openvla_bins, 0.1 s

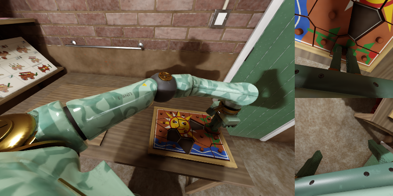R 468 256 140, 0 74 67, -48 -59 65, 110. L 330 139 490, 1 74 67, -3 -67 74, 12. Base. Head 37 42. Camera 1284, 0 -74 -67

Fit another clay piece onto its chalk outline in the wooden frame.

128 128 128 128 128 128 255 128 129 129 128 128 128 1 128 128 128 128 128
